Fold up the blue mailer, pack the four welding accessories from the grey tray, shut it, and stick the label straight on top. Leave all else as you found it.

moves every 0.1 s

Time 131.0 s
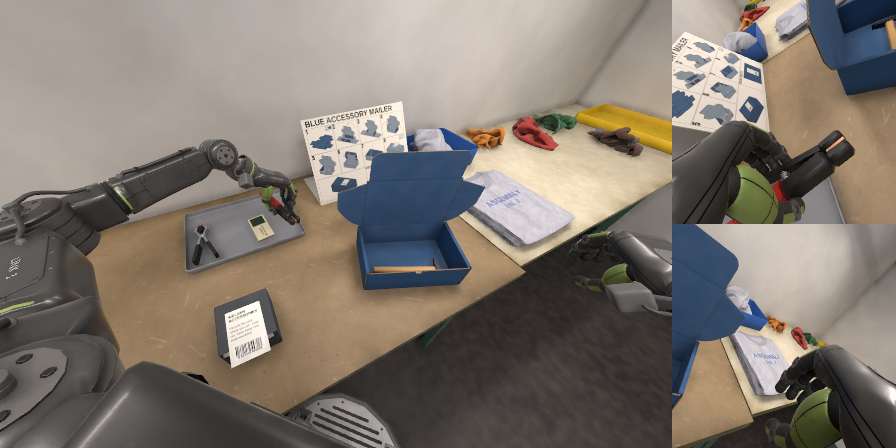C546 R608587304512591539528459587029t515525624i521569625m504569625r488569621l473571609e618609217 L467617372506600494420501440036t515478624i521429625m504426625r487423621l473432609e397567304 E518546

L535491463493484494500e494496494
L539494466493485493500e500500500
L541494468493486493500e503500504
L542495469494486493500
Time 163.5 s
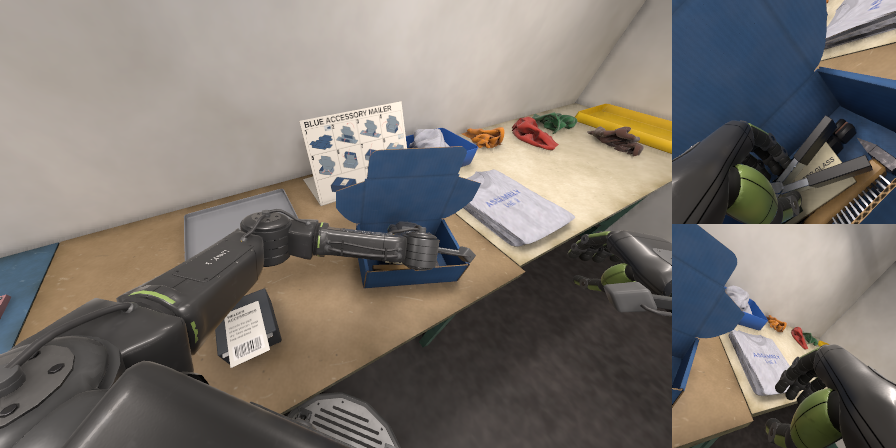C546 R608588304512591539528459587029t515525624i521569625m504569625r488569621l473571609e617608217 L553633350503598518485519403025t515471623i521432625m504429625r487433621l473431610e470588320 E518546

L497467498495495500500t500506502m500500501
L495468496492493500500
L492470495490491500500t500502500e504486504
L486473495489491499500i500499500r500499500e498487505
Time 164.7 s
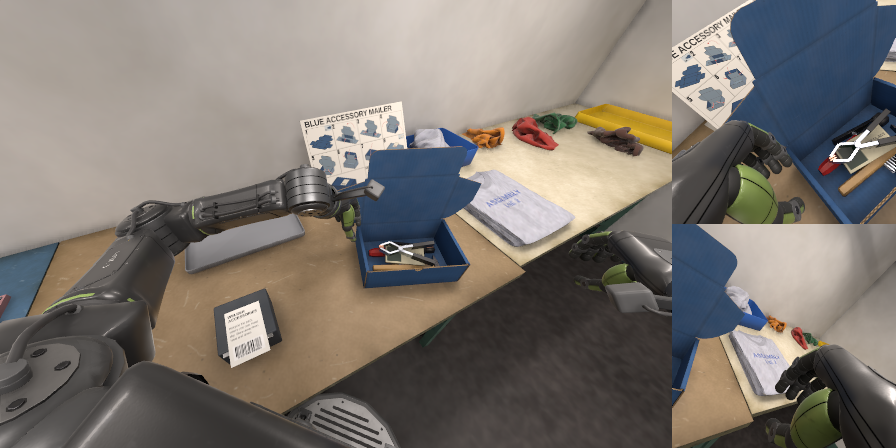C546 R608587304512591539528459587029t515525624i521569625m504569625r488569621l473571609e617609217 L512605343531595493480500402035t515478624i521428626m504428625r487428621l473425609e422582318 E518546

L448482509497512489500
L448480513497513489500e440475462
L449480515496514489500e449473462
L453481515497513490500
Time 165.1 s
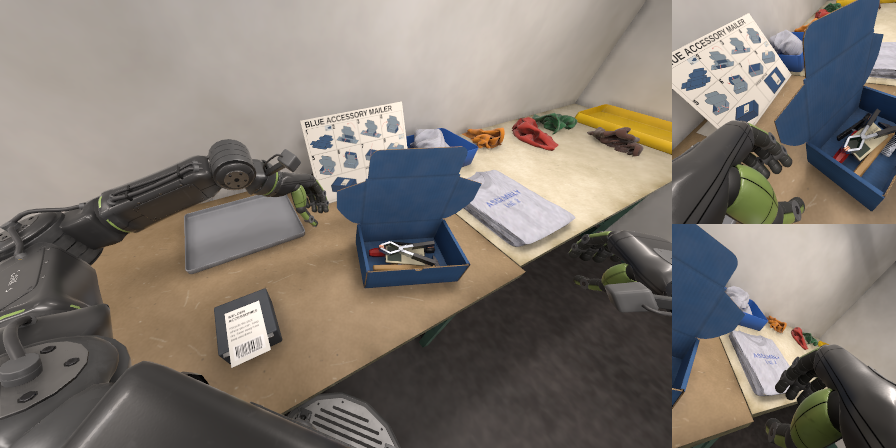C546 R608587304512591539528459587029t515525624i521569625m504569625r488569621l473571609e618608217 L491597348542589481461499408035t515478624i521428626m504428625r487428621l473425609e396572302 E518546

L471487510498507493500
L490494503
hold
hold
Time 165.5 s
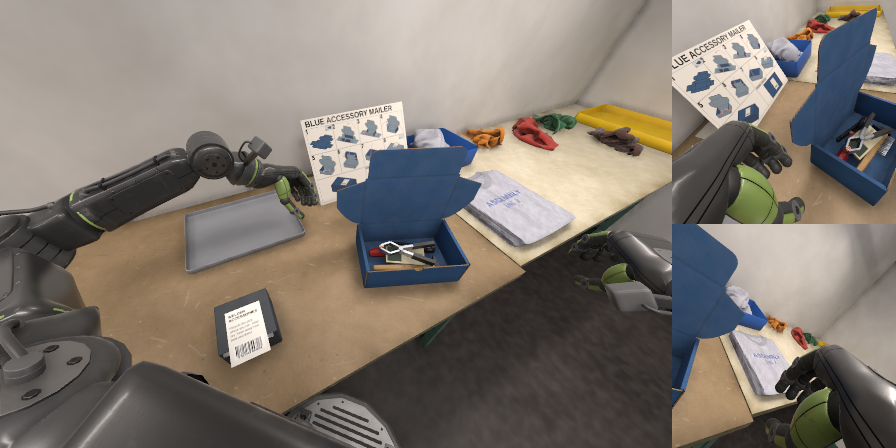C546 R608587304512591539528459587029t515525624i521569625m504569625r488569621l473571609e618608217 L486595350545586478457500410035t515478624i521428626m504428625r487428621l473425609e391569297 E518546

hold
hold
L499500498
hold
hold
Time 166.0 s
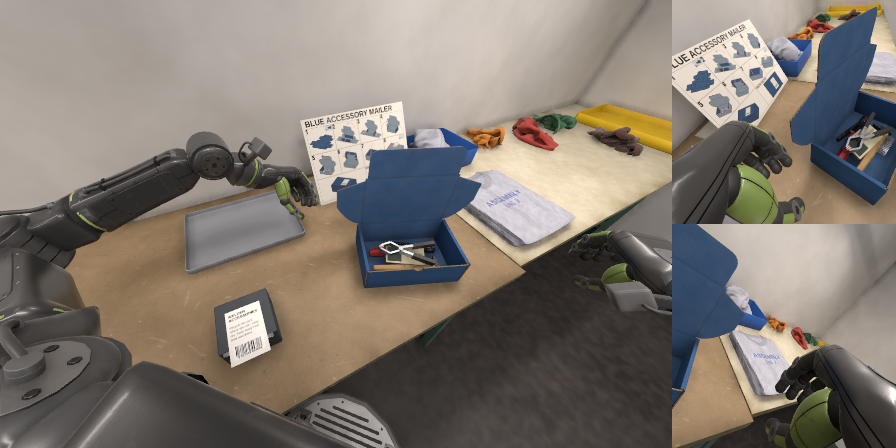C546 R608587304512591539528459587029t515525624i521569625m504569625r488569621l473571609e618608218 L486595350545586478457500410035t515478624i521428626m504428625r487428621l473425609e391569297 E518546

hold
B501497502
B502489510
B504478520
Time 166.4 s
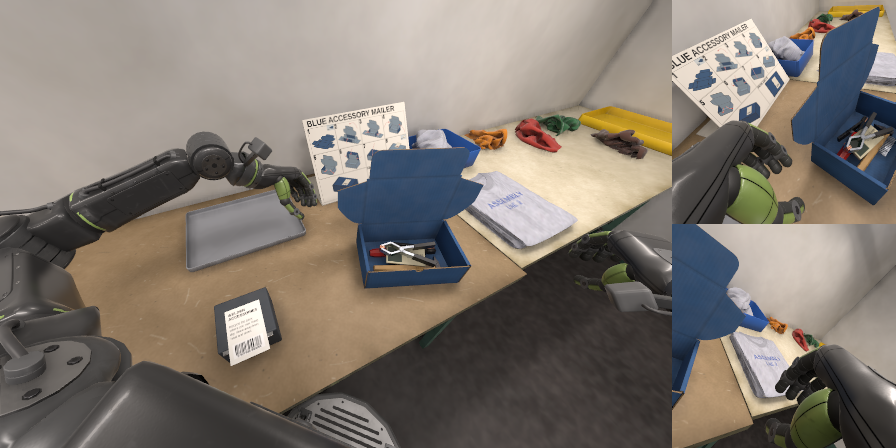C546 R609587304513591539528459587029t515525624i521569625m504569625r488569621l473571609e618608216 L487595350546586478457500410035t515478624i521428626m504428625r487428621l473425609e392569298 E518546

B507466530
B510456538
B512448545
B514444550
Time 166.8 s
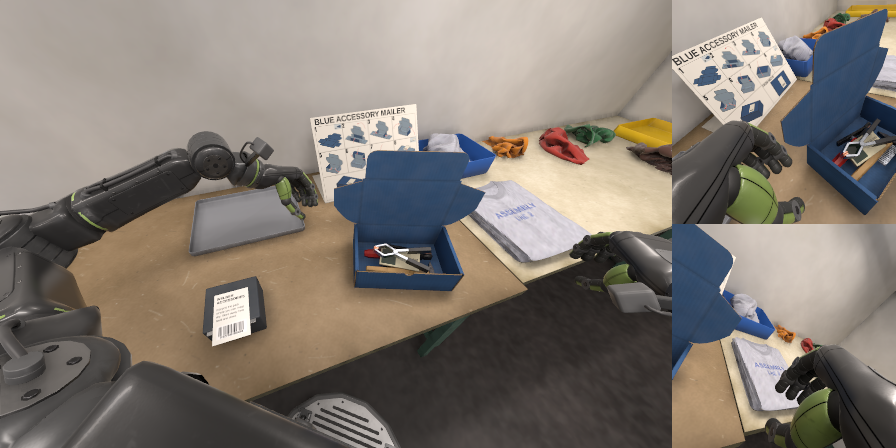C546 R609587304512591539528459587029t515525624i521569625m504569625r488569621l473571609e615609215 L487595350545587478457500410035t515478624i521428626m504428625r487428621l473425609e390569300 E518546

B514441553
B514441553
B514443551
B513448546
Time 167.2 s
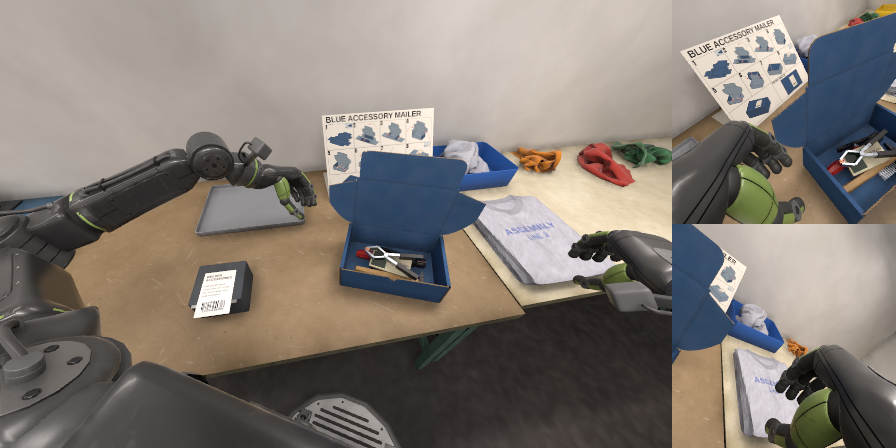C546 R608587304512591539528459587029t515525624i521569625m504569625r488569621l473571609e614608216 L486595350545587478457500410035t515478624i521428626m504428625r487428621l473425609e389569300 E518546

B510455540
B508464532
B506475523
B503487512
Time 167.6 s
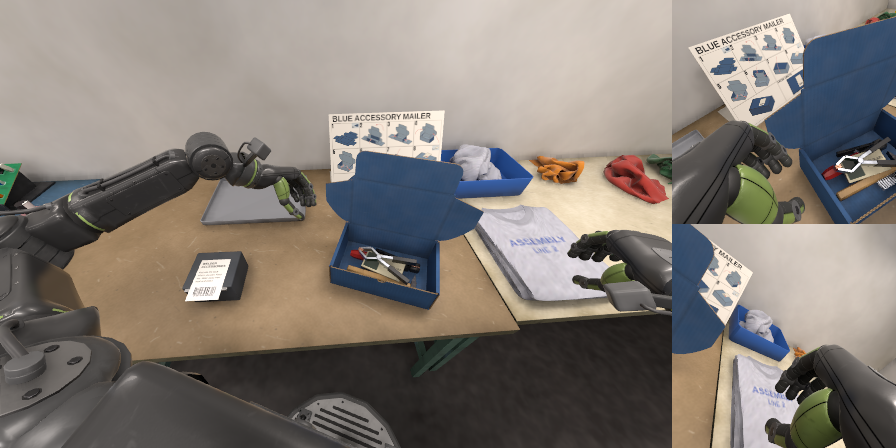C546 R608588304512591539528460587029t515525624i521569625m504569625r488569621l473571609e615608218 L485595350545587478457500410035t515478624i521428626m504428625r487428621l473425609e389569297 E518546

hold
hold
hold
hold
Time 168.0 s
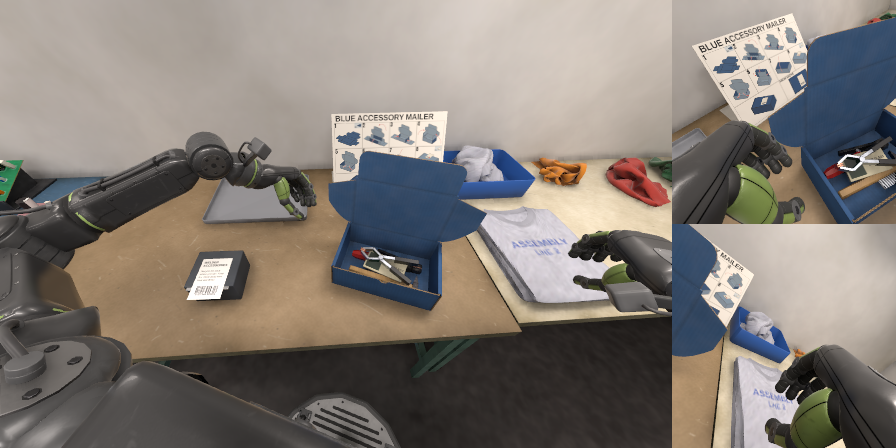C546 R609587304513591539528459587029t515525624i521569625m504569625r488569621l473571609e619608218 L486595350545586478457500410035t515478624i521428626m504428625r487428621l473425609e392569297 E518546

hold
hold
hold
hold
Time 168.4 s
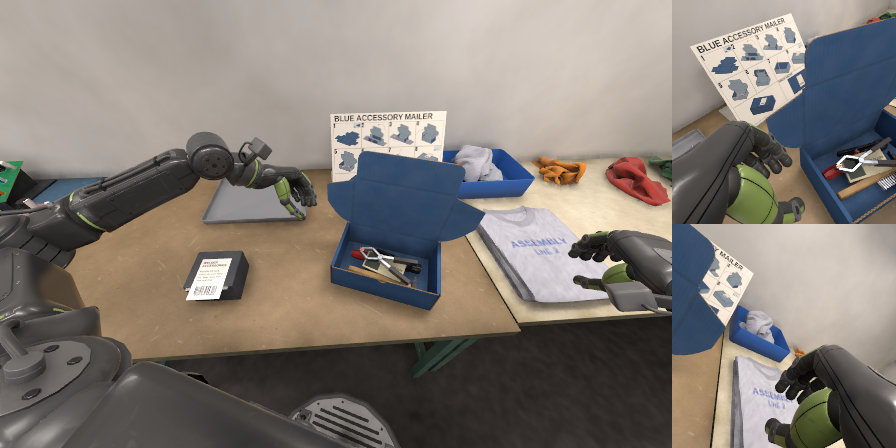C546 R608587304512591539528459587029t515525624i521569625m504569625r488569621l473571609e618608217 L486595350545587478457500410035t515478624i521428626m504428625r487428621l473425609e391569297 E518546

E498500
E483500
E457500
E435500
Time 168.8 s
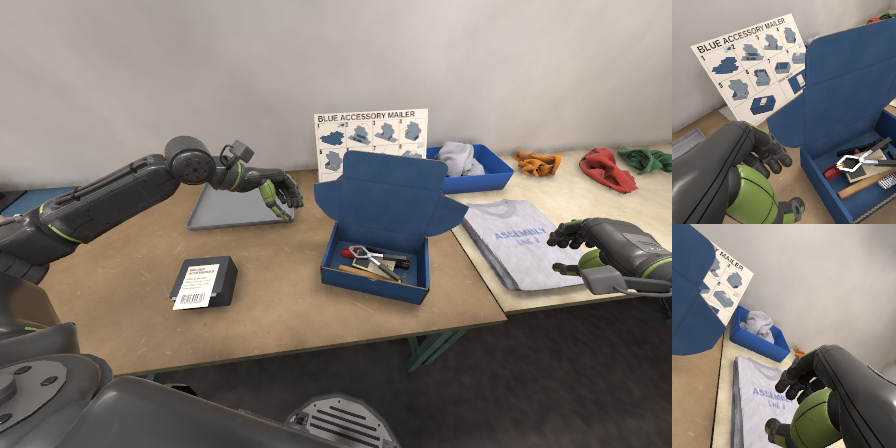C546 R600587314508591540519459589029t515525624i521569625m504569625r488569621l473571609e618608229 L474595347547587483466500406035t515478624i521428626m504428625r487428621l473425609e385569285 E512546

E432500
E451500
hold
hold
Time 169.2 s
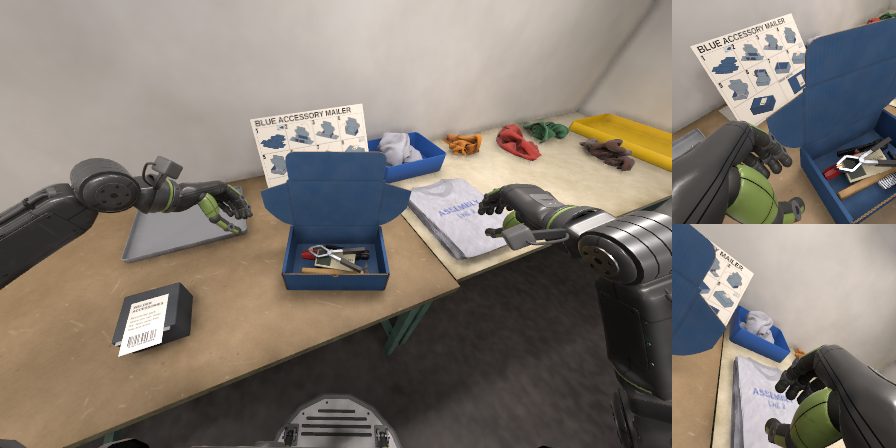C546 R581587332500591541500459591029t515525624i521569625m504569625r488569621l473571609e616608252 L451595339550587493486500401035t515478624i521428626m504428625r487428621l473425609e376569260 E500546

hold
hold
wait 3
Le501506500
Le503511502
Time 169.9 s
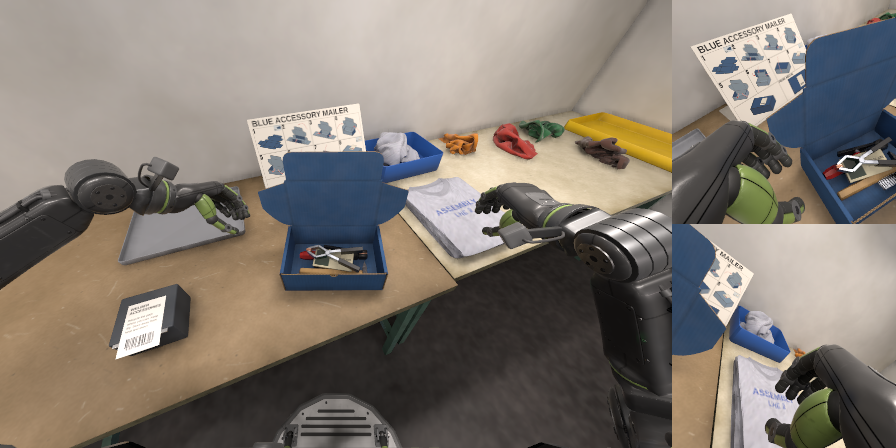C546 R580587333500591541500459591029t515525624i521569625m504569625r488569621l473571609e616608253 L450595338550586493487500401035t515478624i521428626m504428625r487428621l473425609e376570259 E500546

Le504516502
L501499499e506519503
Le507518504
Le507520503
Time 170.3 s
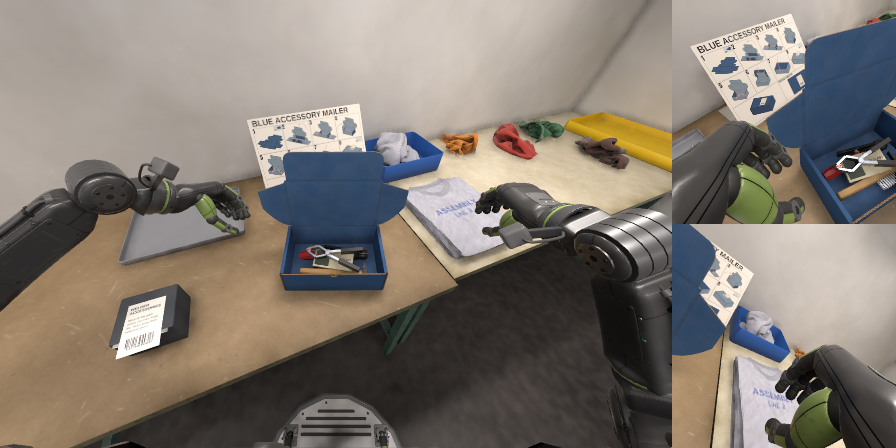C546 R580587333500591541500459591029t515525624i521569625m504569625r488569621l473571609e616608253 L450595338550586493487500401035t515478624i521428626m504428625r487428621l473425609e378577260 E500546

Le506517502
hold
hold
hold
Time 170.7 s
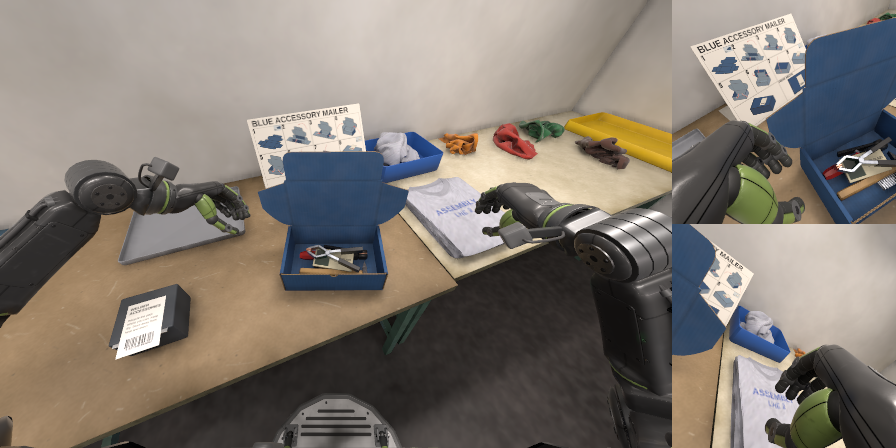C546 R580587333500591541500459591029t515525624i521569625m504569625r488569621l473571609e616608253 L450595338550587493487500401035t515478624i521428626m504428625r487428621l473425609e380582261 E500546

Re506494497
Re517484491
Re524475488
Re524471487
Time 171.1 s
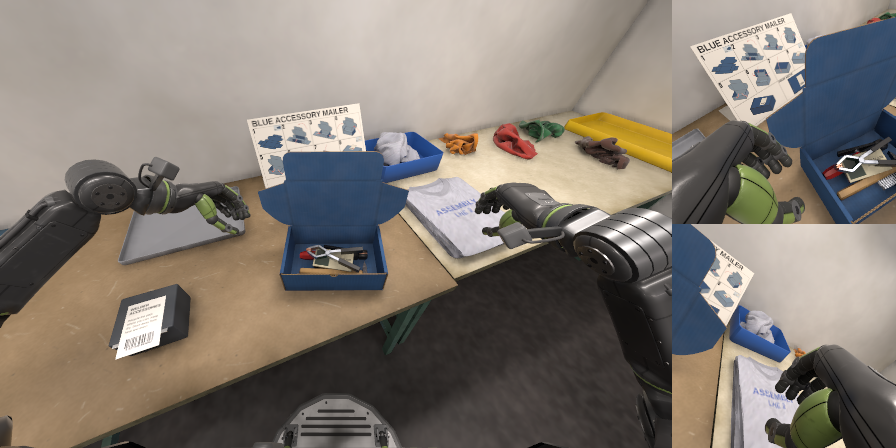C546 R580587333500591541500459591029t515525624i521569625m504569625r488569621l473571609e622602250 L450595338550587493487500401035t515478624i521428626m504428625r487428621l473425609e380581261 E500546

Re523469487
Re521468488
R500499499e519467489
Re515469491
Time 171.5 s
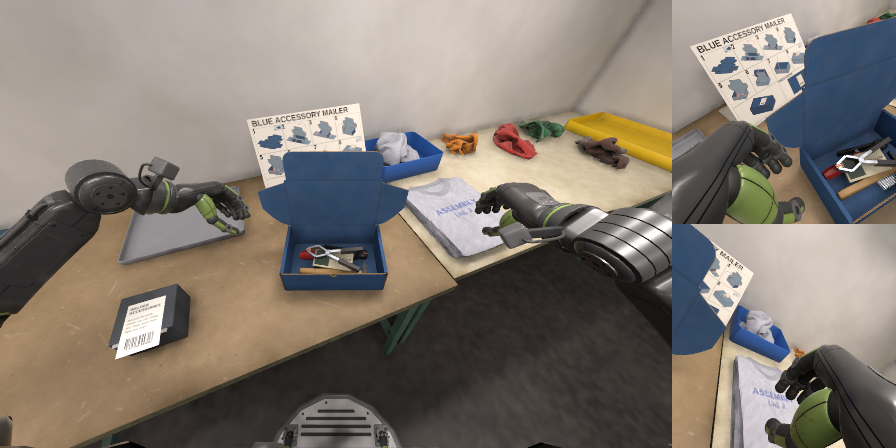C546 R580587333500591541500459591029t515525624i521569625m504569625r488569621l473571609e631588245 L450595338550587493487500401035t515478624i521428626m504428625r487428621l473425609e380581261 E500546

L500499499
hold
hold
R500499501500500501500t500499500i500501500m500501500r500501500l499501500 L499499501500500499500
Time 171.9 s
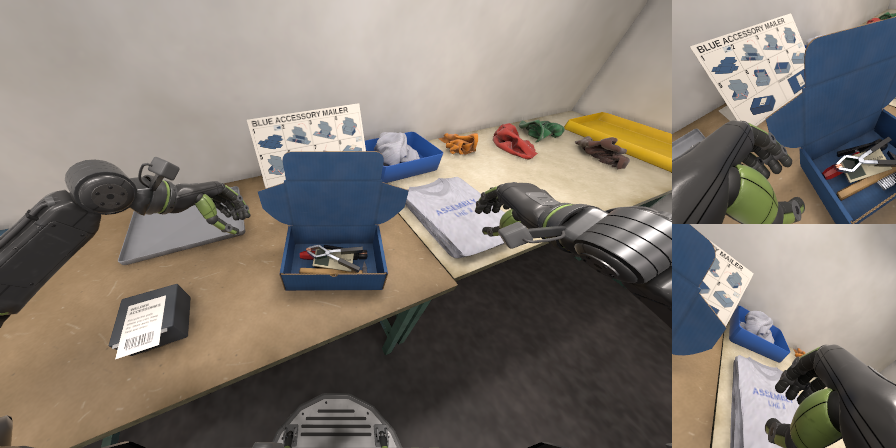C546 R580587333500591541500459591029t515525624i521569625m504569625r488569621l473571609e633584244 L450595338550587493487500401035t515478624i521428626m504428625r487428621l473425609e380581261 E500546

R497501507499500507500 L496501509500496493500
R494503514497499513500r500501500 L494502519501493487500
R492504517496499516500l500501500 L493503524501491484500
R492504518497499517500r500501500 L492503525501491484500
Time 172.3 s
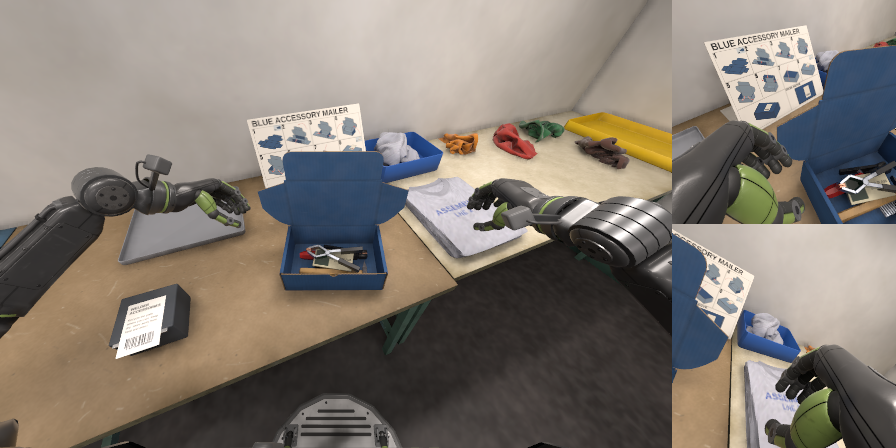C546 R578589338485592537505464593031t515524624i521570625m504570625r488570621l472572609e631588247 L449595346563577499496502400035t515478624i521428626m504428625r487428621l473425609e380585260 E500546

R493505518497499517500 L492503524501490484500
R493505517497499517500t500499500i500501500m500501500l500501500 L493503524501490484500
R493504517497499517500 L493503524501491484500
R492504517497500517500 L493503523501491484500
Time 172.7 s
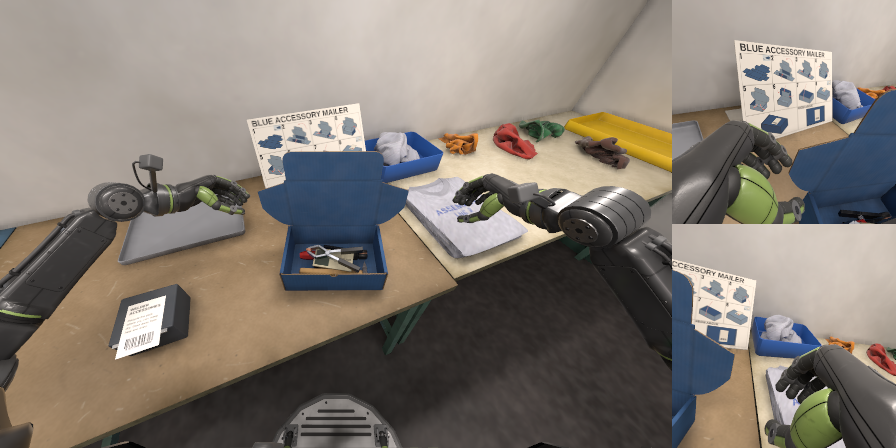C546 R573591346461587531512471595032t514523624i521571625m504571625r488571622l472573609e626594252 L446596357580560509510502400035t515478624i521428626m504428625r487428621l473425609e384591260 E500546

R492505518496500517500 L494503523501490484500
R492506517496499517500t501499500r500501500 L494504522501491485500
R493506517497499517500 L496502513501494490500
R493506517497499517500i500501500m500501500l500501500 L499500503
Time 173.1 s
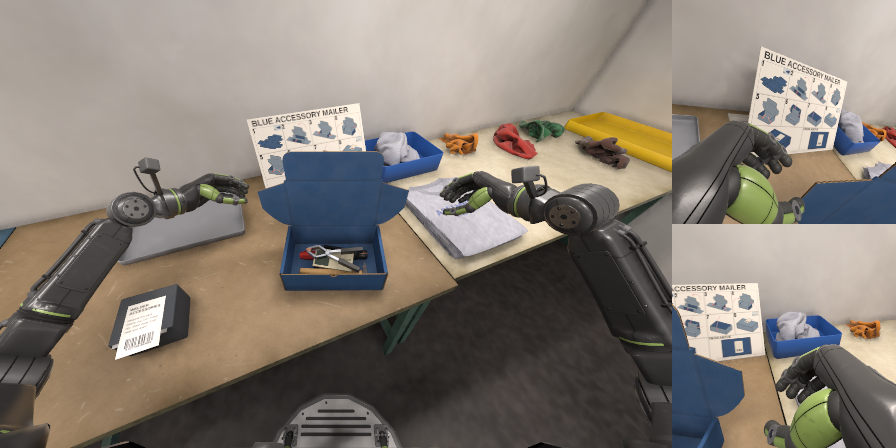C546 R569594353440575526518481597033t515523624i521571625m504571625r488572622l472573609e621600256 L444597366589542519522500402035t515478624i521428626m504428625r487428621l473425609e388598261 E500546

R492505517497499517500
R492506517497499516500t500499500r500501500
R492506517497500516500 L500499499
R492506517496500517500m500501500l500501500
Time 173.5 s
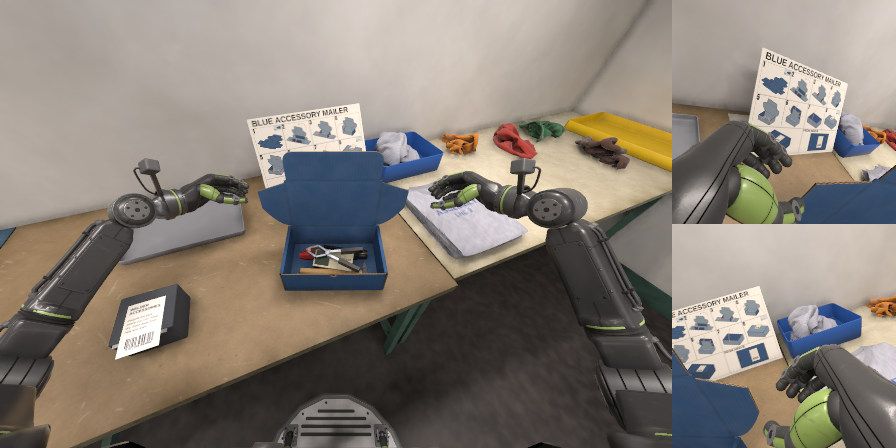C546 R565596361422559521520491598035t515522624i521572625m504572625r488573622l472574609e614606261 L444597366589542520522500402035t515478624i521428626m504428625r487428621l473425609e388598261 E500546

R492506517496499517500
R492506516497499515500
R495503510498500510500
hold
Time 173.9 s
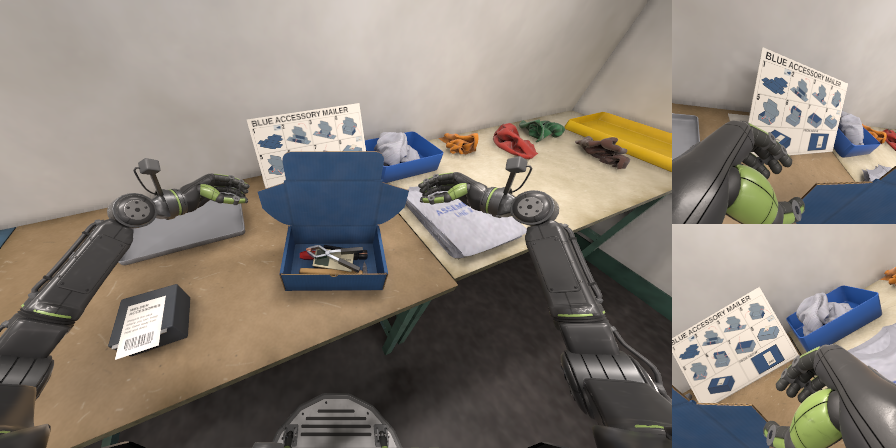C546 R561598367411543518520500598035t515522624i521572625m504573625r488573622l472575609e608609266 L444597366589542520522500402035t515478624i521428626m504428625r487428621l473425609e388598261 E500546

hold
hold
hold
R500500499
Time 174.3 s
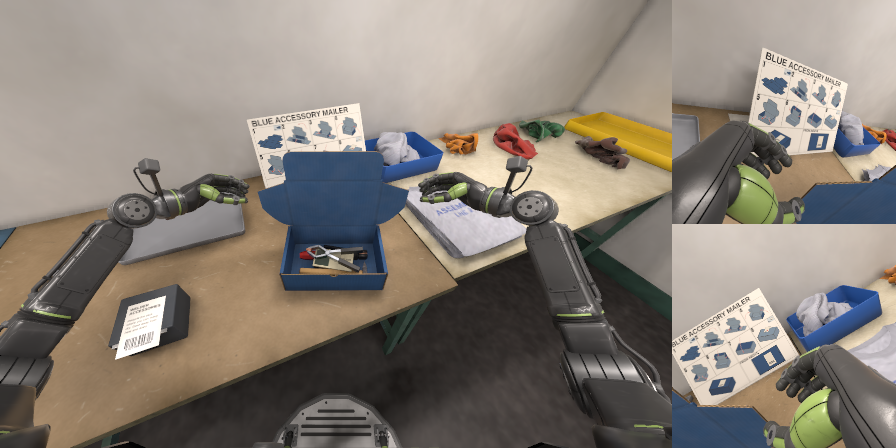C546 R561598368411542518520500598035t515522624i521572625m504573625r488573622l472575609e608610266 L444597366588542520522500402035t515478624i521428626m504428625r487428621l473425609e388598261 E500546

L500499500
R500500499 L501498500
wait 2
L500499499
hold
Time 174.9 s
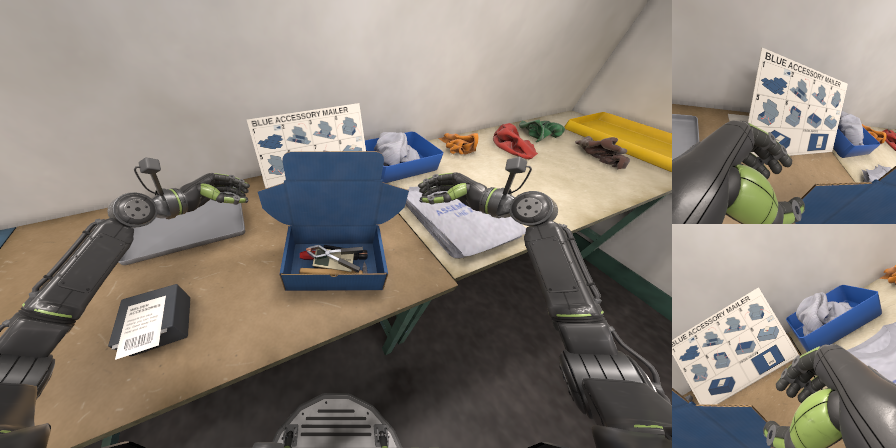C546 R561598368411542518520500598035t515522624i521572625m504573625r488573622l472575609e608610266 L444597367589542520522500402035t515478624i521428626m504428625r487428621l473425609e388598262 E500546

R494502498500501500500t500502500i500499500r500498500l500497500 L507501499t500497499i500504499m500501499r500502500l500503500
R482506497500502500500t500508499i500496499m500498500 L519505499500499500500t500492499i500506499m500502499
R472508497501503500500t500504500i500496500m500496500r500495500l500495500 L528508499500498500500t500497500i500503500m500501500r500504500l500504500
R470508497500504500500i500497500m500496500 L531508499500497500500t501491498i500505499m500503500
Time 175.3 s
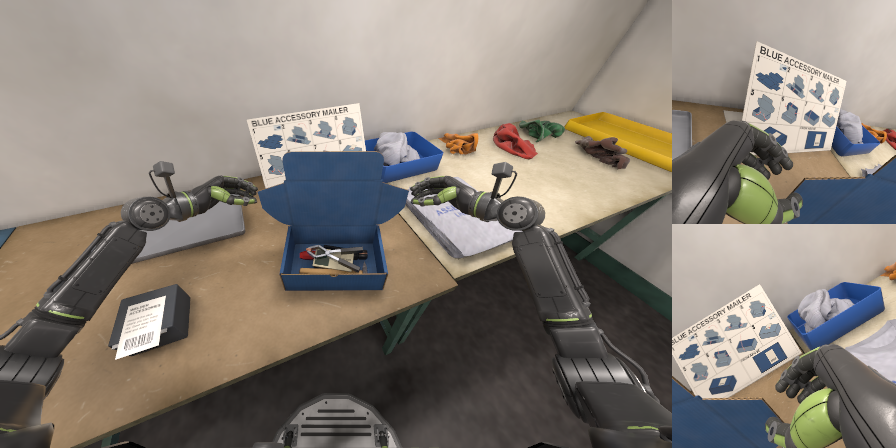C546 R554601367412542521523500597028t515527623i521569625m504571625r488570622l472572609e605612265 L451599367588542521524500403027t515473624i521433625m504429625r487430621l473428609e390600263 E500546

R470507497500507500500t500501501i500497501m500496500r500495500l500495500 L531507498500494500500t500498501i500504501m500504501r500504500l500505500
R471504497500512500500i500496500m500496500r500495500l500495500 L531505497500490501500i500504500m500504500r500504500l500505500
R475501496500515500500t500503500i500496500m500496500r500495500l500495500 L526501496500486501500t499500501i500504500m500505500r500504500
R483499495500517500500t500504500i500495500m500496500r500496500 L518499496500483500500t499497500m500505500r500504500l500504500
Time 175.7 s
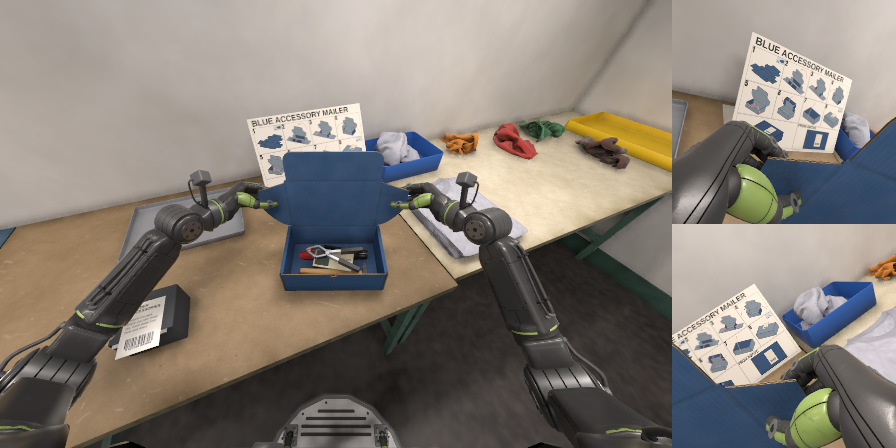C546 R542603366416542534538500593022t515528624i521565625m504566625r488564622l472566609e596619264 L463602366584543533537500407020t515471624i521437625m504434625r487435621l473433609e398607264 E500546

R490499494500517500500t500504500m500496500l501500500 L511499495500482500500t500497500m500505500
R496499494500518500500t500504499i500498499m500499500l501499500 L506499494500482500500t500495499i500502500m500500499
R498499494500518500500t501511497i500494498m500497499 L503499493500482500500t501490497i500505499m500501499r500505500l499500500
R499499493500518500500t501516495i499492498m500496499e469512493 L503499494500483500500
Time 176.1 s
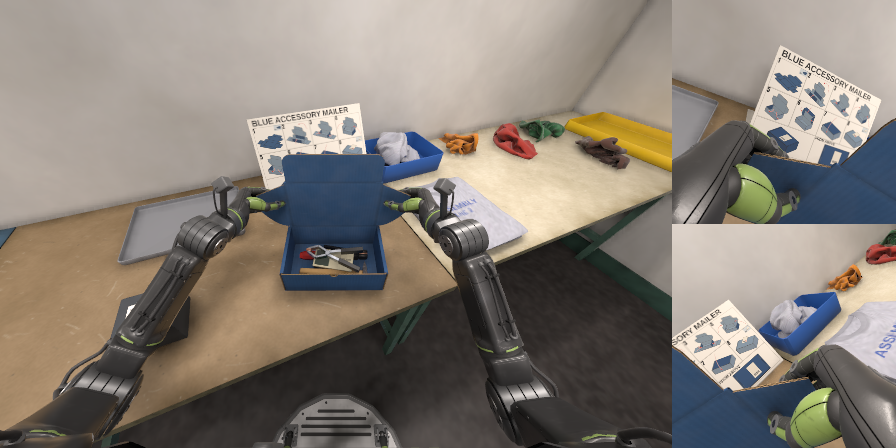C546 R540603365428542555561500580013t516534623i521560624m504562625r488562622l472566609e581627260 L466601365573542554560500420014t514467624i521441625m504437624r487438621l473435609e411619262 E500546

R498500493500517500500t501512497i499494499r500495500e476508495 L503499494500483501500i500504499r500505500
R498500494500517499500t501508498e480505498 L503500494500482501500m500501500l500501500
R498500495500518499500t500504499r500495500l500498499e481503501 L504500494500482500500t501496499r500501500
R498500495500518500500t500502500i501502501r500498499e481502503 L504500494500482500500r500502499
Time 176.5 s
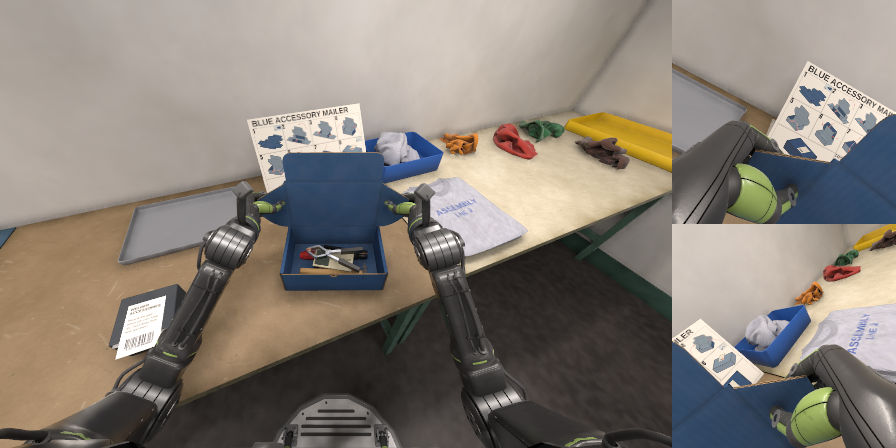C546 R540603363444542572579499562003t516538623i520554623m504559624r487559622l473567609e572630259 L466601364556542571579500438007t515464623i521445624m504438624r487442622l472433609e426626261 E500546

R497500495499518500500t499500500i501503501m500501501e482501505 L505500494500482501500t501498500i500499500e532508503
R497500495499518500500t499499500r500498499l499500500e483499508 L505500495500482501500l500501500e524502508
R496500495500518500500t499499501i500502501m500502501r500499499e484498510 L505499495500482500500t500499500r500501500e518498512
R495500496500518500500t500499500i500502500e485496513 L506499495500482500500t500499500i500499501e517496515
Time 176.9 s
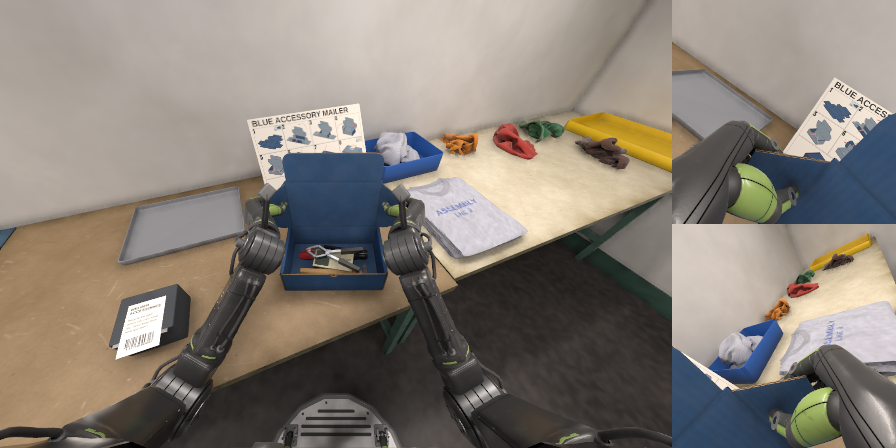C546 R539603362465542584592500539008t515535624i521558625m504560625r487559622l473568609e565630262 L467602362535542584592500461008t515464623i521444624m504439624r487442622l473433609e436628264 E500546

R495499496500518500500t500499500i500502500r500499500l500499500e486494516 L506499496500482500500t500501500i500499501m500499501e516495517
R495499496500518500500t500499500r501500500l500499500e485493517 L506499497500482500500l500501500e516493519
R498499498r500501500e498493515 L503499498i500499500e506494514
R502499501500496501500t500499500i500502501m500501500r500502500e522494509 L498499501499504500500t500502501i500497500r501498500e488497503
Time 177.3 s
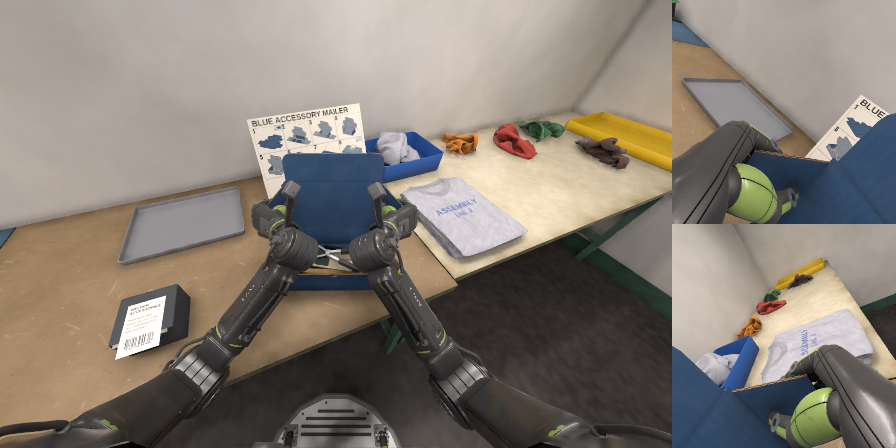C546 R538603361485542589599499517012t515533624i521559625m504561625r488559622l473568609e561627268 L468602361515542590599500483010t515465623i521443625m504438625r487441622l472433609e441626270 E500546

R507499503499487500500t500496500i500505501m500504500r500506500l499500500e537495502 L493499504499513500500t500506501i500493500m500497500r500496500l500499500e474498495
R510499503499484500500t500496500i500505500m500504500r500506500e537496496 L491499504500516500500t500506501i500493501r500493500e468498492
R513499501500484500500t500494500i500506500m500506500r500507500l499502500e537497491 L488499501500516499500t500508500i500493500m500495500r500492500l500496500e464496489
R516499497500483500500t501495500l500502500 L483499497500516499500t500506500i500496500
